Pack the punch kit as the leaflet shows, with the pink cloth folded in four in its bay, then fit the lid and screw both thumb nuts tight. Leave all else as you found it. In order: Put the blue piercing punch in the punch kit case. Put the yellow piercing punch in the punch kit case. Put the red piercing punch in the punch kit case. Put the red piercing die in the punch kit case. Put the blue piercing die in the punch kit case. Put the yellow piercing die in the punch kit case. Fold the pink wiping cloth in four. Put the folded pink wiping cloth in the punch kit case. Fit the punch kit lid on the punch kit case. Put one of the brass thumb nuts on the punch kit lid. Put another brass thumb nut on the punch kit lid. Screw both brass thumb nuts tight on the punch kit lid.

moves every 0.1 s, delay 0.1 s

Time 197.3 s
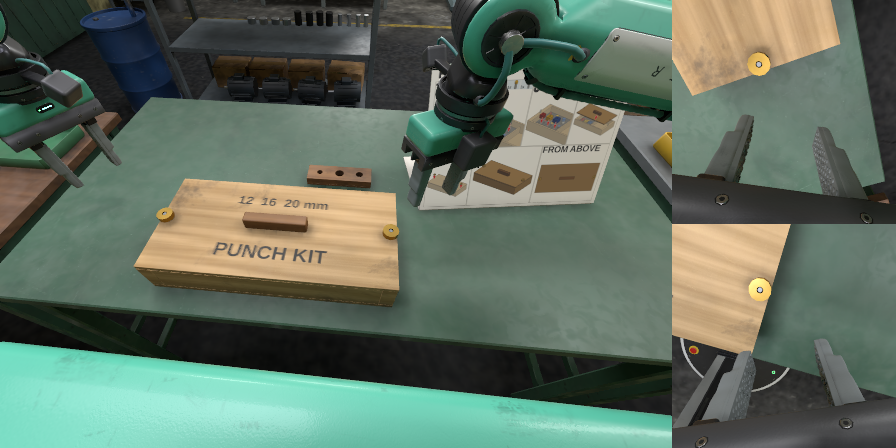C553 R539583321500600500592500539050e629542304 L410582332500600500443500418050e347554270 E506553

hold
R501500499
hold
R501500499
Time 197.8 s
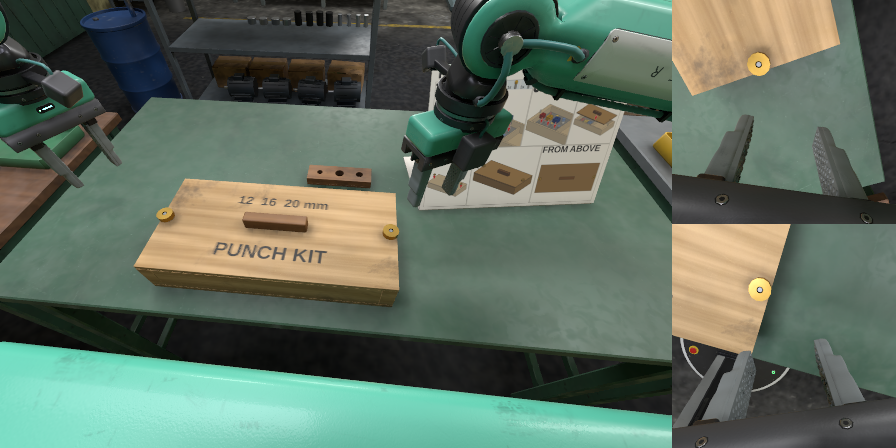C553 R539583321500600500592500539050e629542304 L410582332500600500443500418050e347554270 E506553

hold
hold
hold
hold
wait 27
done
